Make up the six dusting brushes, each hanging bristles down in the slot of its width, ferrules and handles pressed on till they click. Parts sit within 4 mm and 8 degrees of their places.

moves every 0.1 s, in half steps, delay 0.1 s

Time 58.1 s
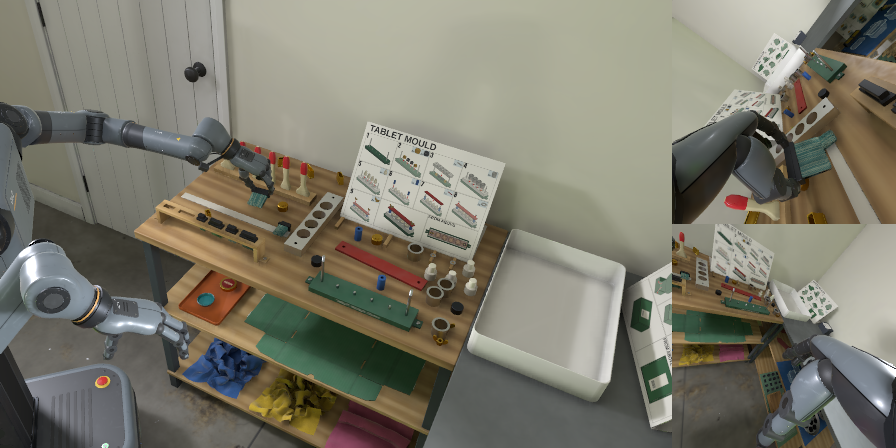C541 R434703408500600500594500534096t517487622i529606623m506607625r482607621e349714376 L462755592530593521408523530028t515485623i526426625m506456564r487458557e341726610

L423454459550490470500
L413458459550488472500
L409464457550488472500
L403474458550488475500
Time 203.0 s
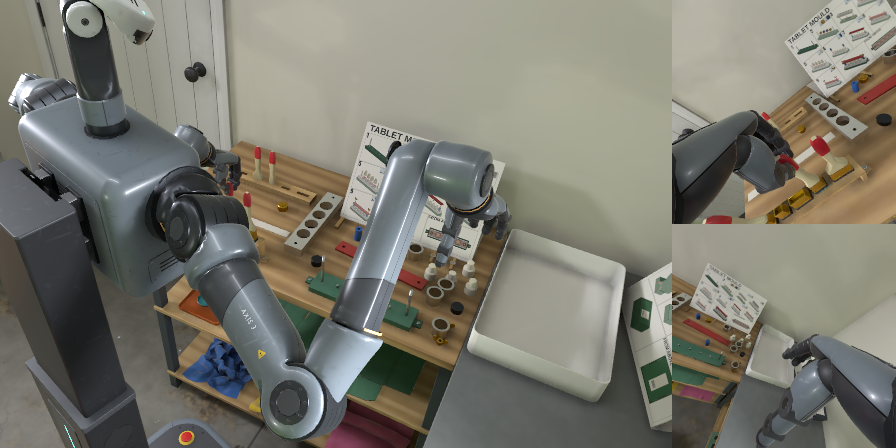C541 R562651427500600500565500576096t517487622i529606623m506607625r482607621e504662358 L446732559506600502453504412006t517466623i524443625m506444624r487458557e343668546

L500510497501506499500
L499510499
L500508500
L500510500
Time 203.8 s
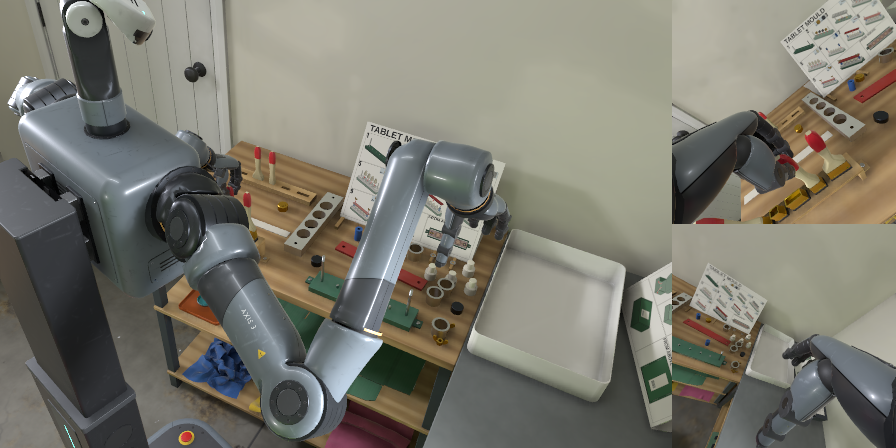C541 R562651427500600500565500576096t517487622i529606623m506607625r482607621e504662358 L446735559506600502451505413006t517466623i524443625m506444624r487458557e342669545

Lt502479492i499511496m500511495
Lt500501500i500501500m500501500
Li500499500m500499500
Lt500501500i500498500m500498500
Lt500500499i500498500m500498500
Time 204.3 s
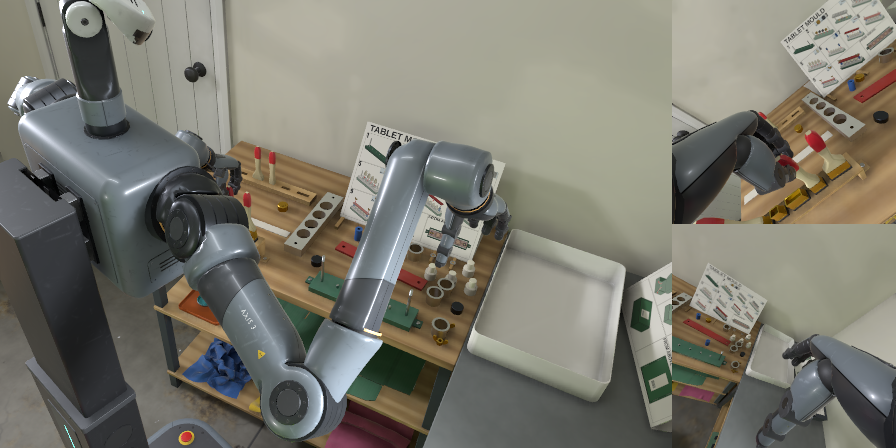C541 R562651427500600500565500576096t517487622i529606623m506607625r482607621e504662358 L446735559506600502451505413010t517469623i524442625m506443625r487458557e342669545

Lt500502500i500497500m500497500
Lt500507500i501491499m500490499r500501504
Lt500513501i501487500m500486500r500501505
L500500500t500509501i501489500r500501505
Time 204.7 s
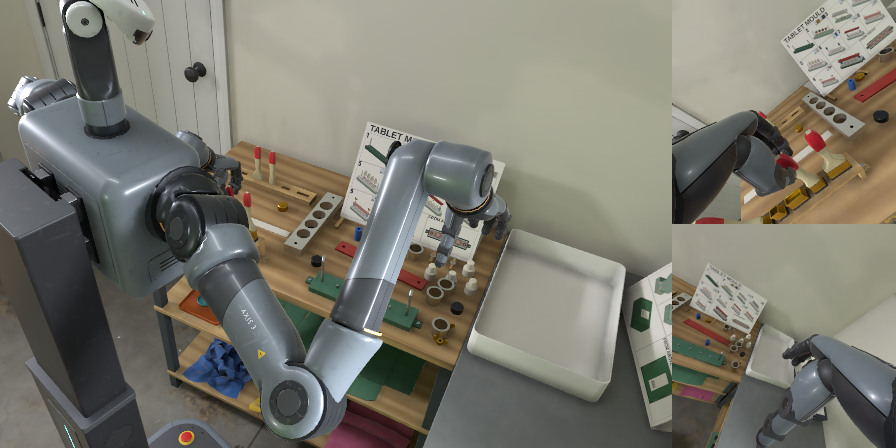C541 R562651427500600500565500576096t517487622i529606623m506607625r482607621e504662358 L446735559506600502451505413017t517471623i525438625m506438624r487458558e342669545

Lr500501505
Lr500501505
Lt500499500
hold
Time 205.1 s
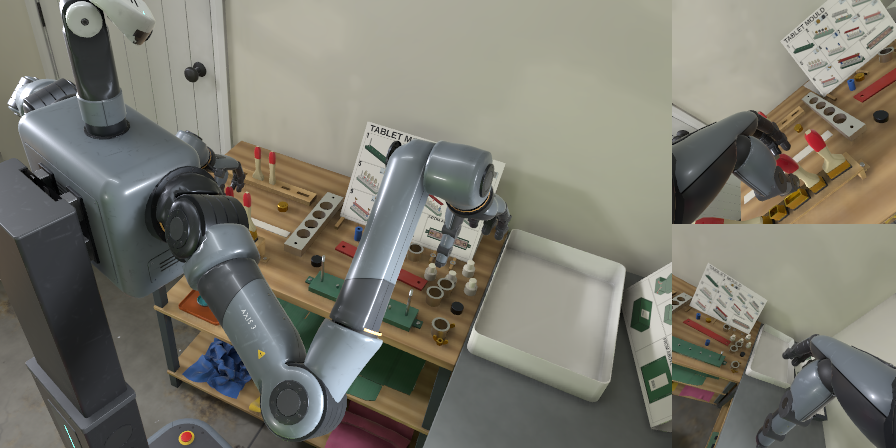C541 R562651427500600500565500576096t517487622i529606623m506607625r482607621e504662358 L446736559506600502451505413037t517480624i526427625m506427625r487460564e342669545

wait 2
L500498500
L500482500
L500458500
L505440518e499462516
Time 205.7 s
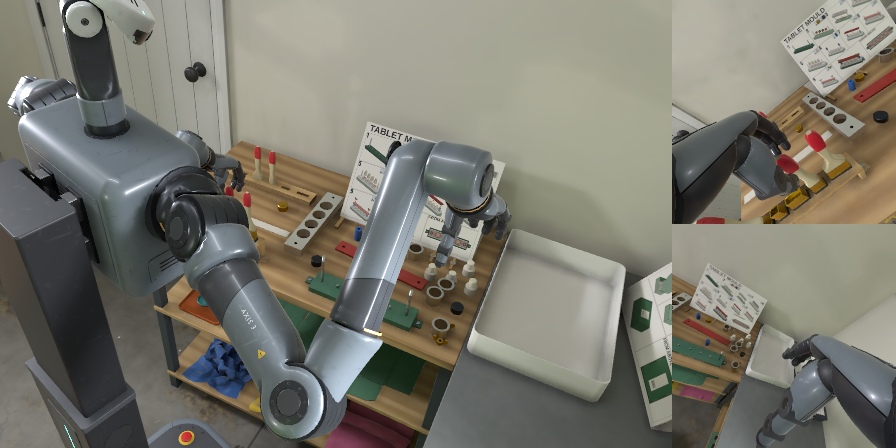C541 R562651427500600500565500576096t517487622i529606623m506607625r482607621e504662358 L446735559506600502451505413036t517479624i526427625m506427625r487460566e342669545

L515434546e508456524
L523456578499498501500e518472525
L529494605e534498523
L534520620499498501500e545514522
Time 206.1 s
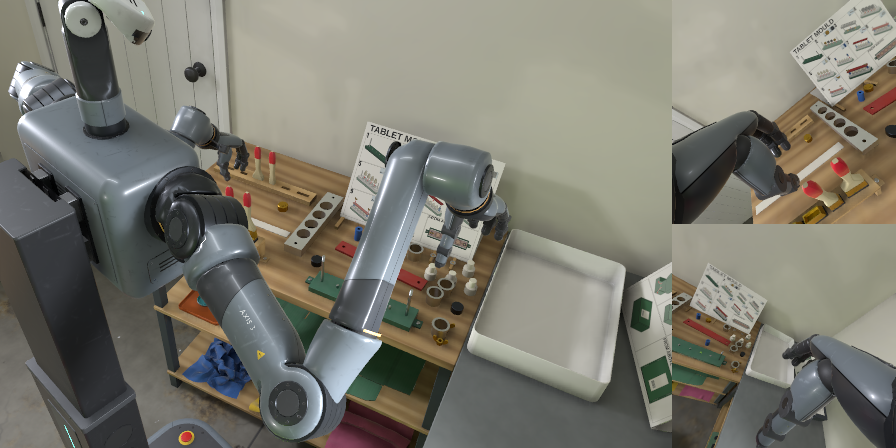C541 R562651427500600500565500576096t517487622i529606623m506607625r482607621e504662358 L449722568506600502451505413036t517479624i526427625m506427625r487460566e344661550

L535528627500496503500e552522523
L534530626500496503500e560524523
L534530623500498503500e565522521
L532528625500498503500
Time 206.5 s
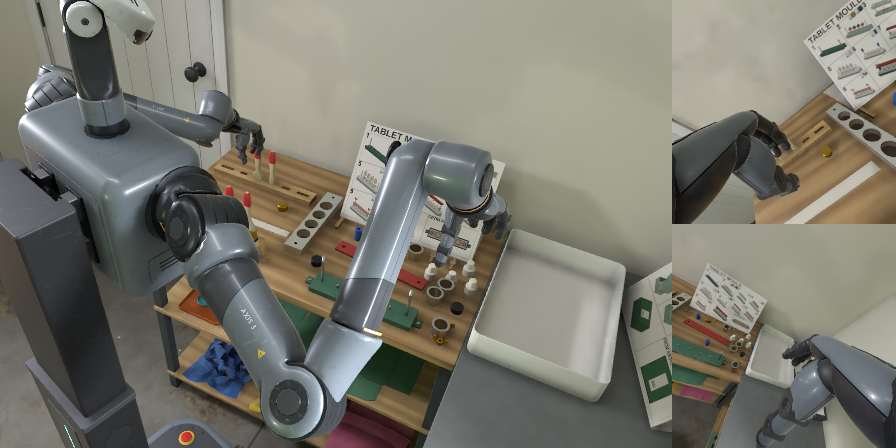C541 R562651428500600500565500576096t517487622i529606623m506607625r482607621e504662358 L457728594504600501453502412036t517479624i526427625m506427625r487460566e355665554

L534528626
L531536620501498501500
L529546611501498501500
L522552583501498501500
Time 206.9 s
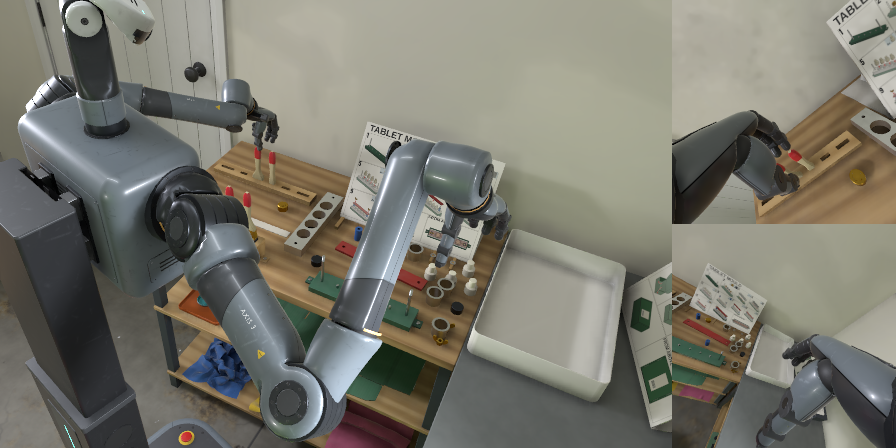C541 R562651427501600500565500576096t517487622i529606623m506607625r482607621e504662358 L465734621502600500454501411036t517479624i526427625m506427625r487460566e373669558

L512556543
L502544513
L497522500
L497506500
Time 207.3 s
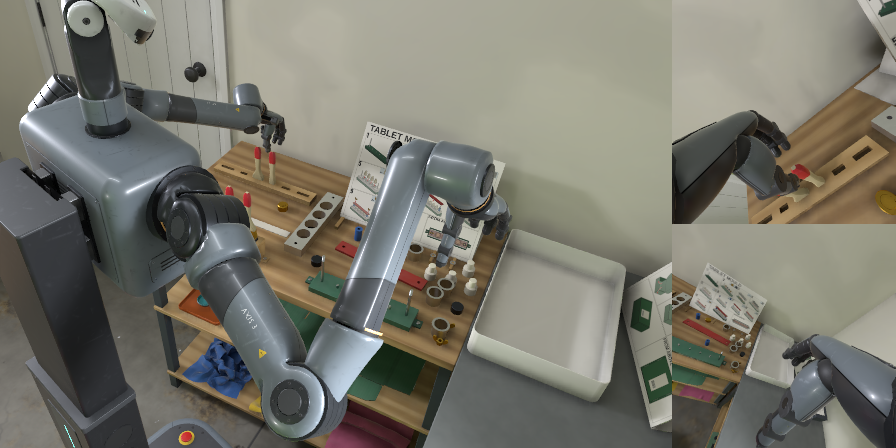C541 R563651428500600500565500576096t517487622i529606623m506607625r482607621e504662358 L468744632501600499455500411036t517479624i526427625m506427625r487460566e386673557

hold
hold
L501518499500498500500t500494500i499506500m500505500
L501534499
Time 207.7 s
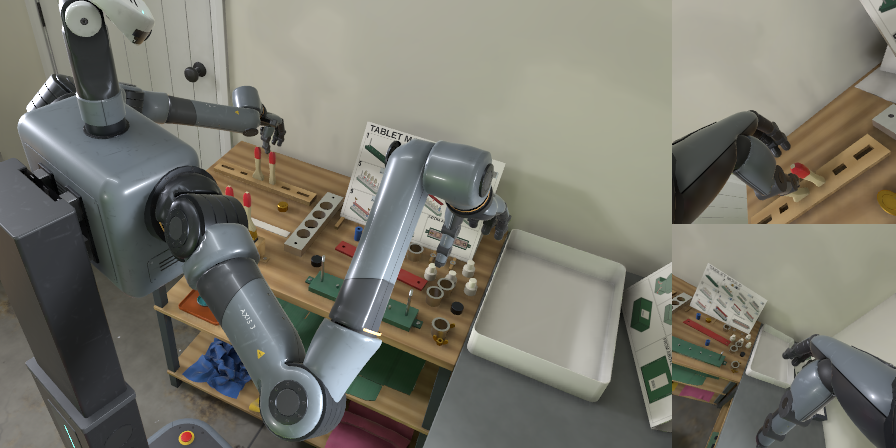C541 R562651427500600500565500576096t517487622i529606623m506607625r482607621e504662358 L468745632501600500455501411036t517479624i526427625m506427625r487460566e387674557

L500540497t500494500i499506500m500506500
L497534500t500495500i499506500m500506500
L499526499t500496500i499506500m500506500
L500516500t500495500i499506500m500506500
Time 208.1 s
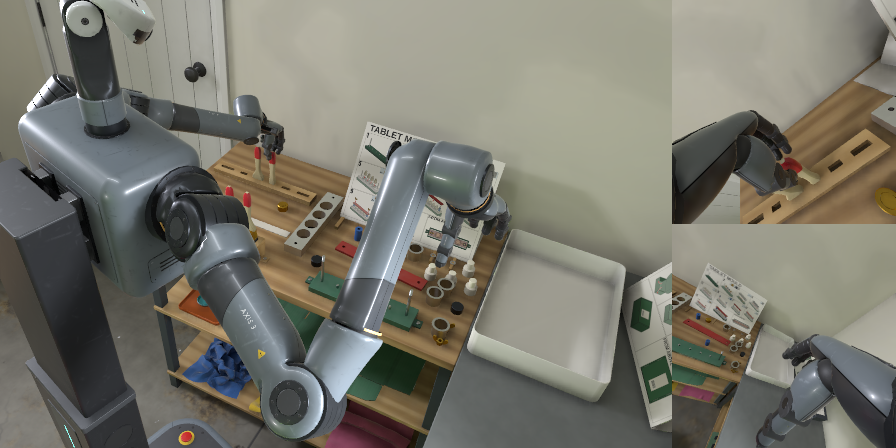C541 R562651427500600500565500576096t517487622i529606623m506607625r482607621e504662358 L468753632501600500456500410022t517472624i525434625m506434625r487460566e390677555

L500508500t500495500i499506500m500506500
L500502500t500495500i499506500m500506500
Lt500495500i499507500m500506500
Lt501492497i500505498m500504498
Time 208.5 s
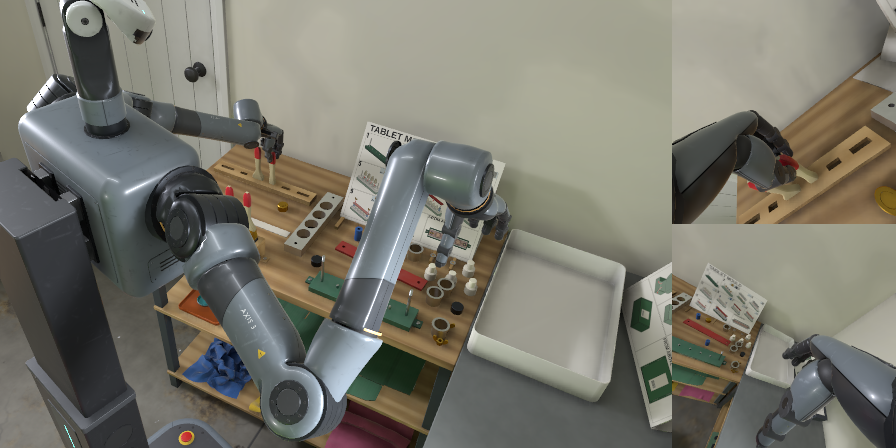C541 R562651427500600500565500576096t517487622i529606623m506607625r482607621e504662358 L468755632501600500456501410011t517468624i525440625m506440625r487460566e391678554

Lt503475490i499512495m500510494r500499498
L499500501t505462481i499518491m500516490r500500497
L500488500t506459478i498521490m500518489r500500497e493488507
L500474500i498522489m500519489r500500497e485482511
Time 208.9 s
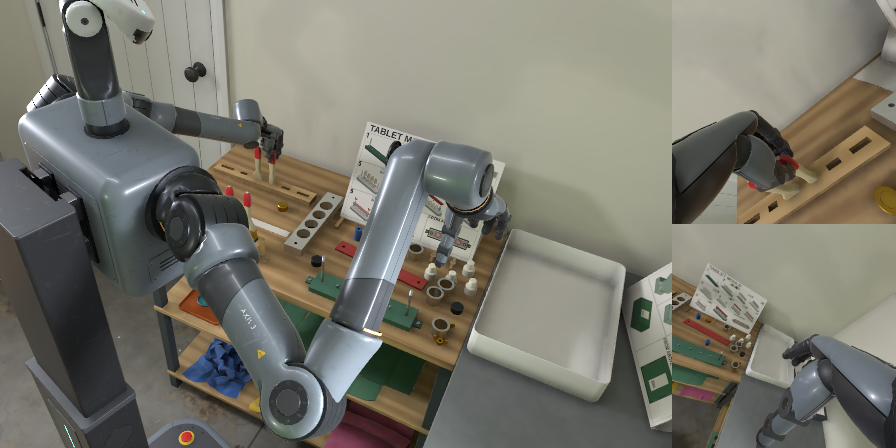C541 R562651427500600500565500576096t517487622i529606623m506607625r482607621e504662358 L468755632501600500456501410007t516466623i524442625m506442624r487460565e391678554

L496458496r500500497
L491446486r500500497
L471440460r500500497
L450444430499500499500
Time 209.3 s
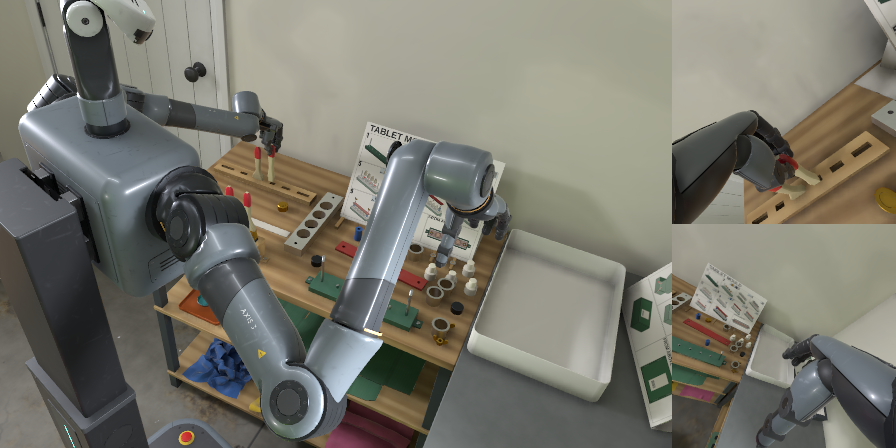C541 R562651427500600500565500576096t517487622i529606623m506607625r482607621e504662358 L467747631502600500456501410006t516465623i524442625m506442624r487460561e385674557

L435448411500500497500r500499497
L432454402e385462484
L432458400500502497500e393452478
L432460400r500499499e401446472
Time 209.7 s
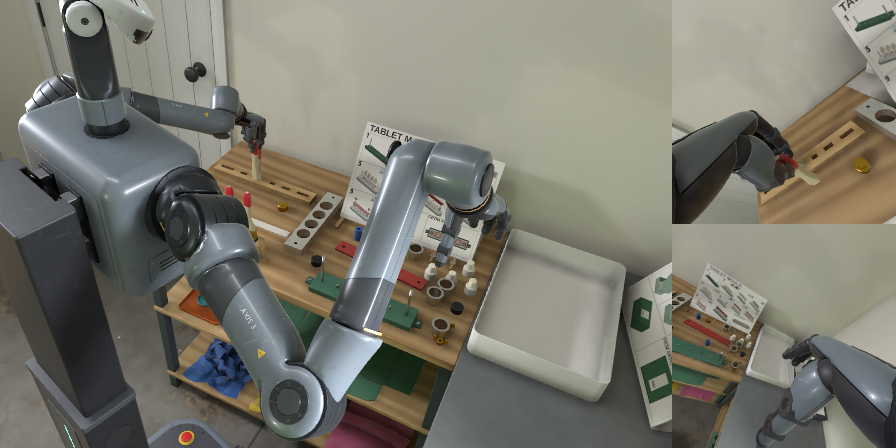C541 R562651427500600500565500576096t517487622i529606623m506607625r482607621e504662358 L454735614503600502456503410006t516465623i524442625m506442624r487459558e361668556

L430460398499500499500e409436469
L433460398500500500500e419426467
L433460398
L432462400499500499500
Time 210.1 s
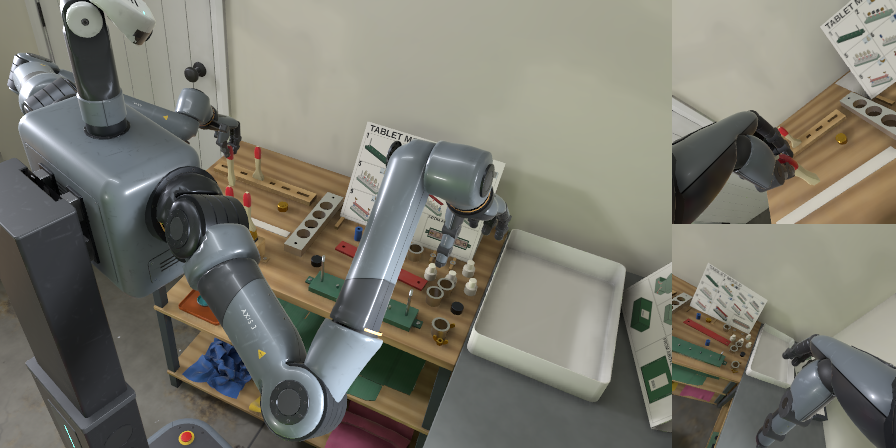C541 R562651427500600500565500576096t517487622i529606623m506607625r482607621e504662358 L440726593504600503455505411006t516465623i524442625m506442624r487458557e341655549

L433476404500500497500
L441494411
L463520442
L485540478
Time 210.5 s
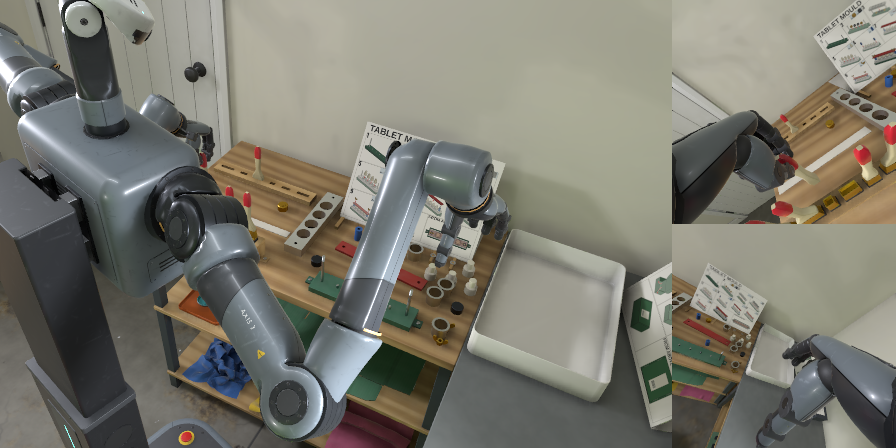C541 R562651427500600500565500576096t517487622i529606623m506607625r482607621e504662358 L426721572506600504455506411006t516465623i524442625m506442624r487458557e331634541

L497534497497502500500
R500500503
hold
R500500497
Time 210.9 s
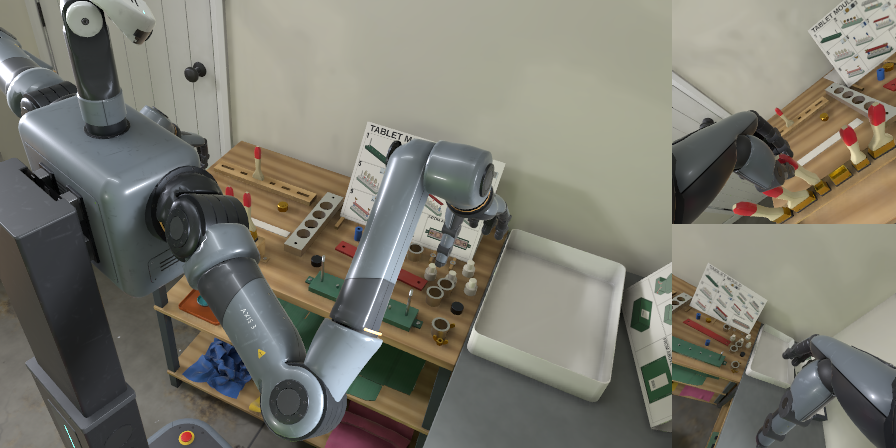C541 R562651428500600500565500576096t517487622i529606623m506607625r482607621e504662358 L424727569506600503454505411006t516465623i524442625m506442624r487458557e330637541

hold
hold
L499514501500502503500
L499524501499504504500
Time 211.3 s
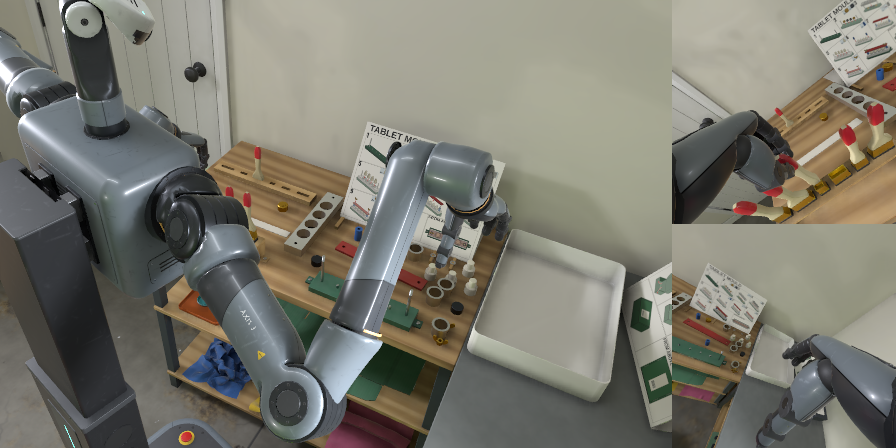C541 R562651427500600500565500576096t517487622i529606623m506607625r482607621e504662358 L424726569506600503454505411006t516465623i524442625m506442624r487458557e330637541

L499522501
L499512501499502501500
L500508497
L501506499
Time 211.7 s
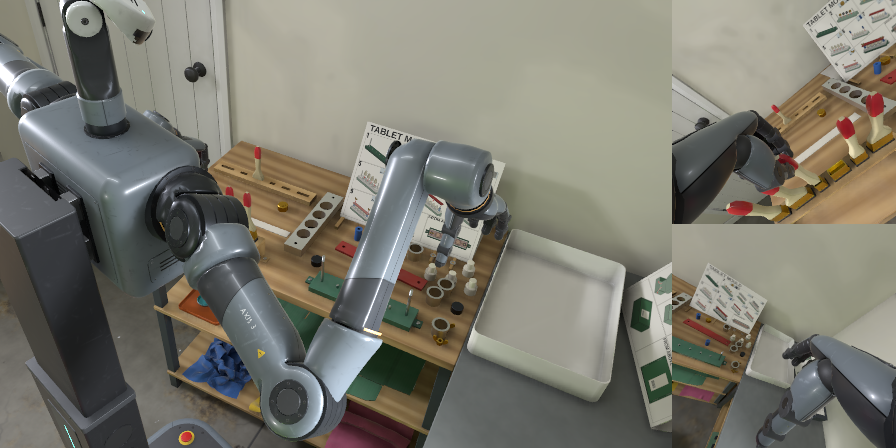C541 R562651427500600500565500576096t517487622i529606623m506607625r482607621e504662358 L423731569504600502452503412006t516465623i524442625m506442624r487458557e330641541

L500506500
L499506501t508461479i498523489r500499500
L499508501
L500510500
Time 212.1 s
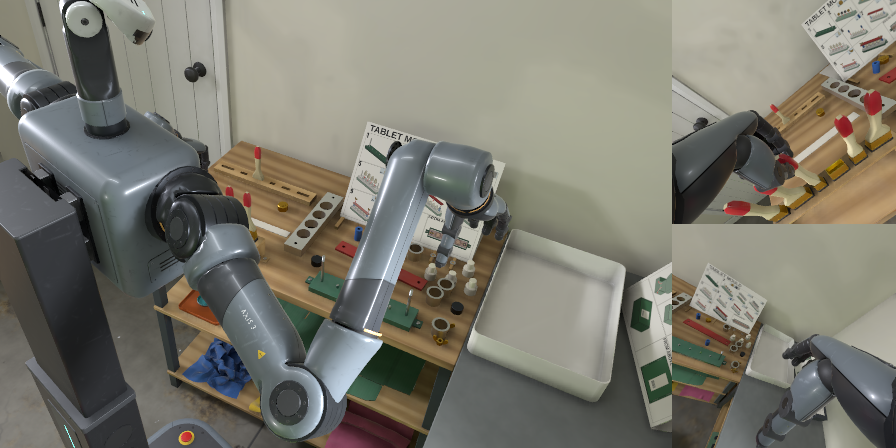C541 R562651427500600500565500576096t517487622i529606623m506607625r482607621e504662358 L424732569504600502452503412006t516465623i524442625m506442624r486458557e330643541

hold
L497510500
hold
hold
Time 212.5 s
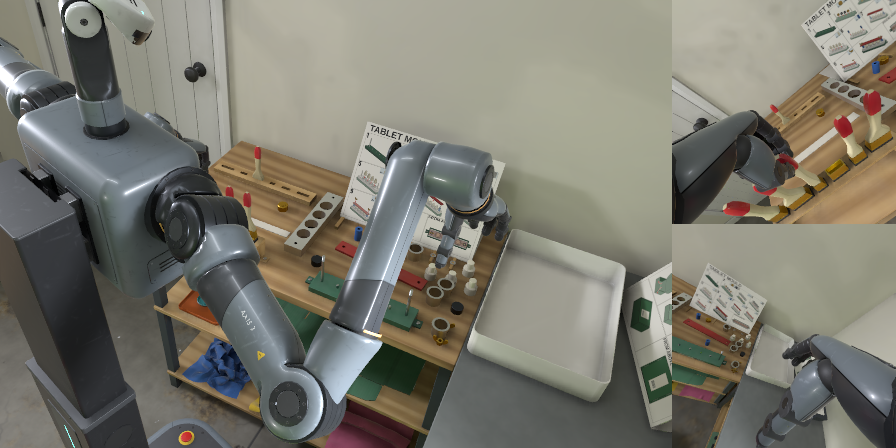C541 R562651427500600500565500576096t517487622i529606623m506607625r482607621e504662358 L424732569504600502452504412006t516465623i524442625m506442624r486457557e330643541

L497502500
L497492500
L501488501
L501484501
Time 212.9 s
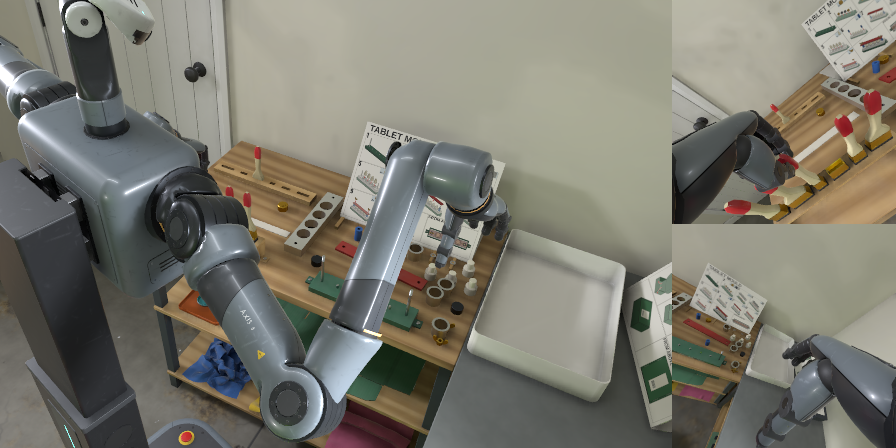C541 R562651427500600500565500576096t517487622i529606623m506607625r482607621e504662358 L423731569504600502452503412006t517465623i524442625m506442624r486457557e330642541

L500476500
L499474499
L500488500
L500504500
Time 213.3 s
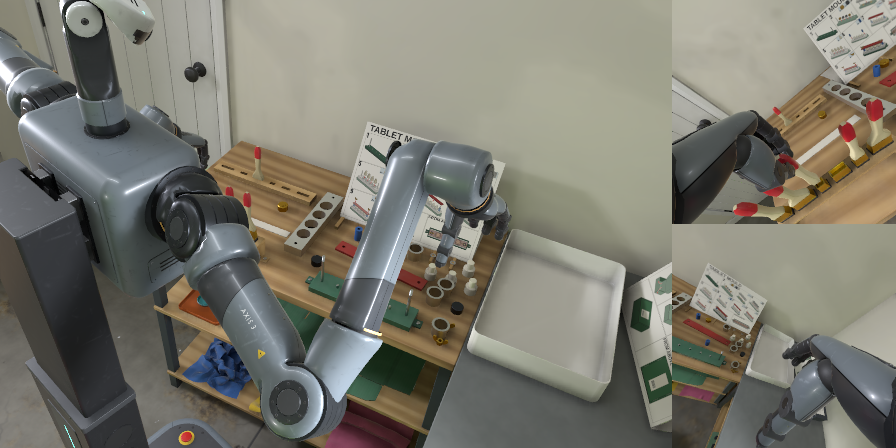C541 R562651427500600500565500576096t517487622i529606623m506607625r482607621e504662358 L424727569504600502452503412006t517465623i524442625m506442624r486457557e330637541

hold
hold
hold
hold
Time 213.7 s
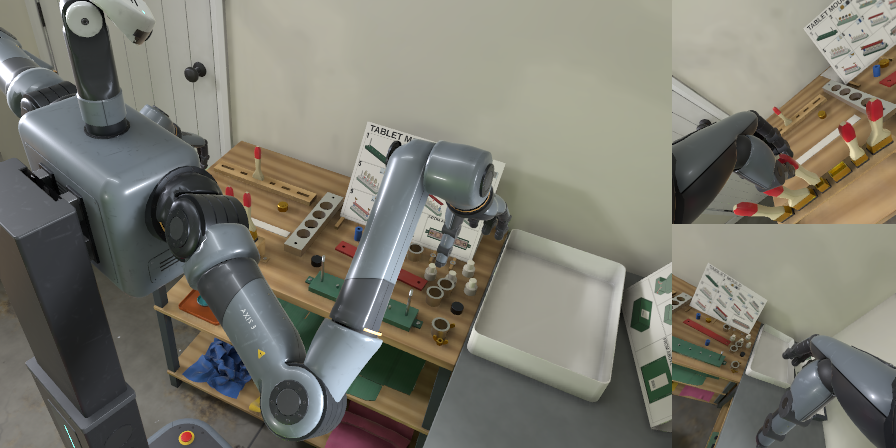C541 R562651427500600500565500576096t517487622i529606623m506607625r482607621e504662358 L424727569504600502452503412006t517465623i524442625m506442624r486457557e330638541

L500510500
L500520500
L500520500500498500500
L499512501
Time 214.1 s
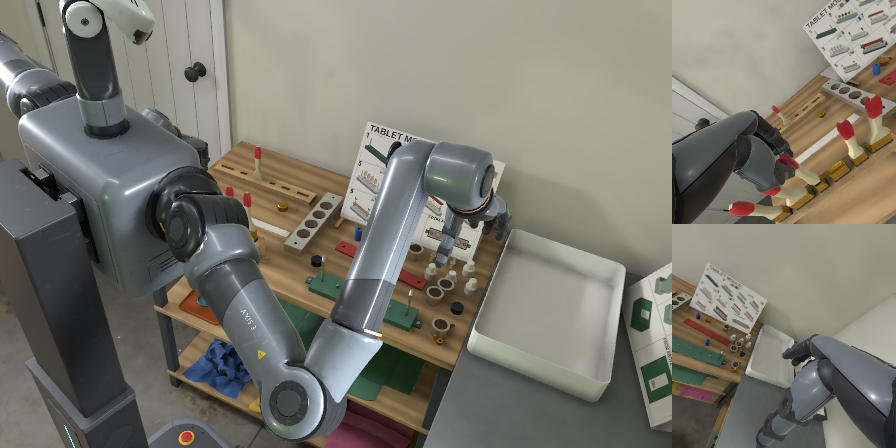C541 R562651427500600500565500576096t517487622i529606623m506607625r482607621e504662358 L424730569503600502453503412006t517465623i524442625m506442624r486457557e330640541

L500508500
L499506499
L500506497
L500508500e503504506
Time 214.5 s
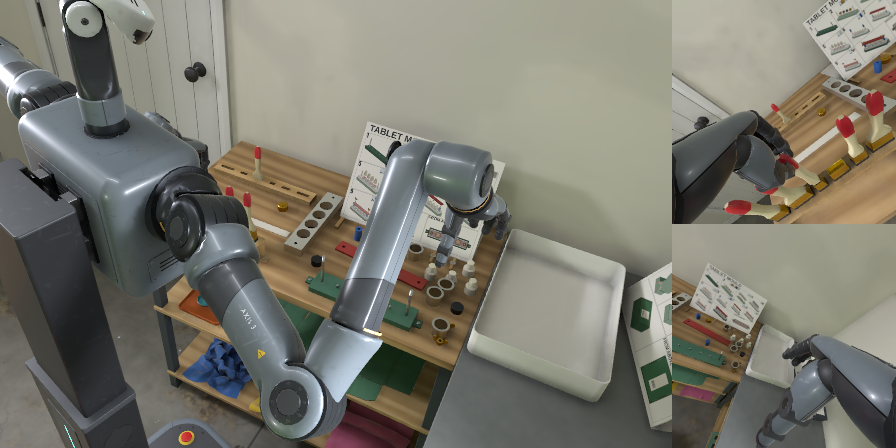C541 R562651427500600500565500576096t517487622i529606623m506607625r482607621e504662358 L423731569503600502453503412006t517465623i524442625m506442624r486457557e330643541

L500508500
L501506501
L500504500
hold
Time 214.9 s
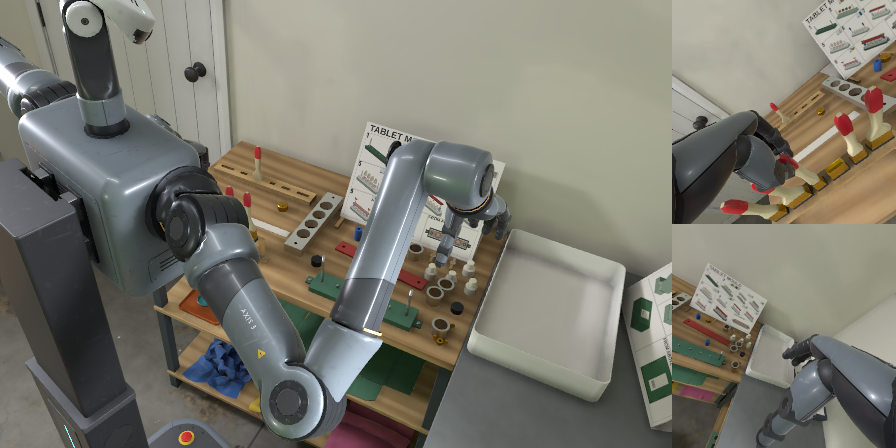C541 R562651427500600500565500576096t517487622i529606623m506607625r482607621e504662358 L424733569504600502453503412006t517465623i524442625m506442624r486457557e330644541

hold
hold
L500508500
L500516500
L499522499
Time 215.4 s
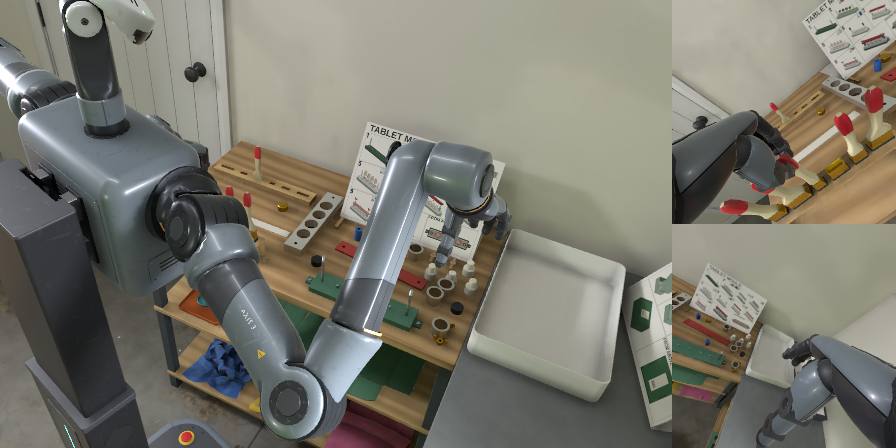C541 R562651427500600500565500576096t517487622i529606623m506607625r482607621e504662358 L424734569504600502453503412006t517465623i524442625m506442624r486457557e330645541

L499522499
L497528497
L496536499499500501500
L494534500t506461479i498522490
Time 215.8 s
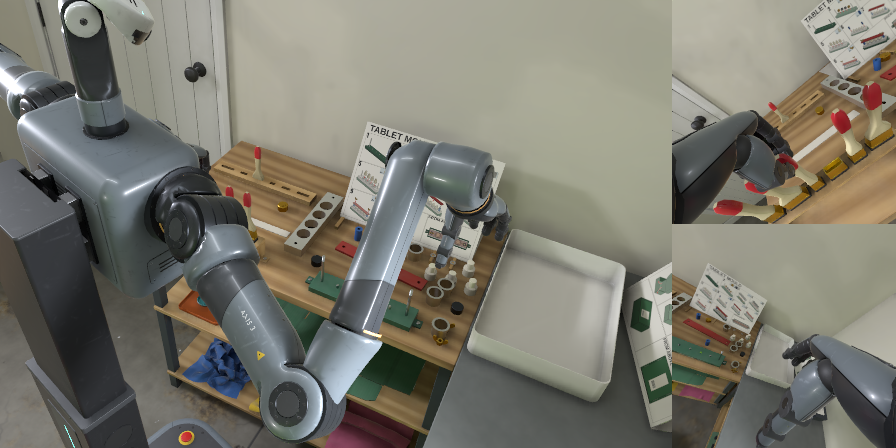C541 R562651427500600500565499576096t517487622i529606623m506607625r482607621e504662358 L424736569504600503453504412006t517465623i524442625m506443624r486457557e330648541

L493532502
L493520502
L493506502
L496496502
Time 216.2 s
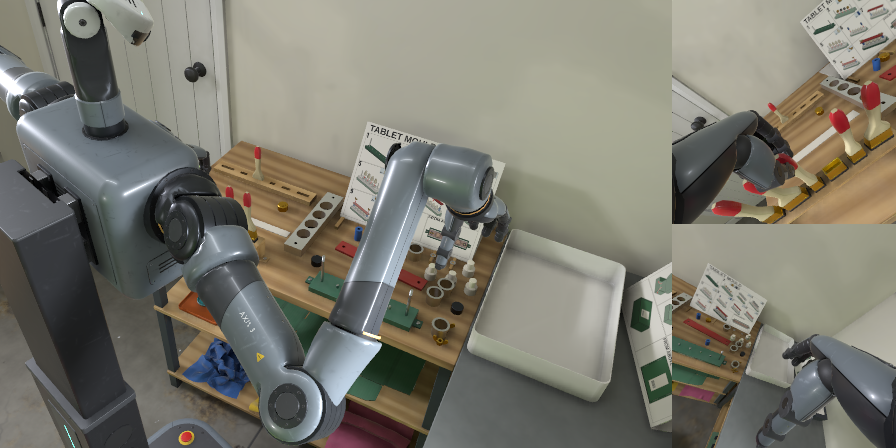C541 R562651426500600500565499576096t517487622i529606623m506607625r482607621e503662358 L424736569504600503453505412006t516465623i524442625m506443623r486457557e330648541

L497486500
L497480500
L499480499
hold
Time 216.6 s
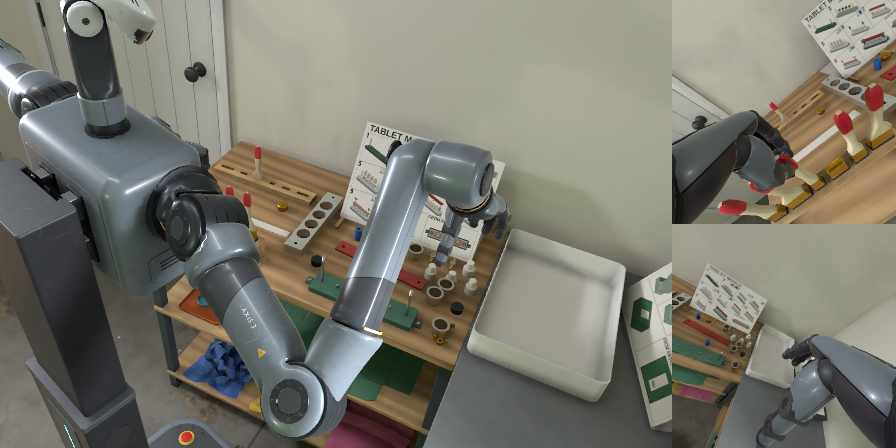C541 R562651428500600500565500576096t517487622i529606623m506607625r482607621e504662358 L424734570503600502453503412006t516465623i524442625m506443624r486457557e330645541

L500496500
hold
hold
L501506501
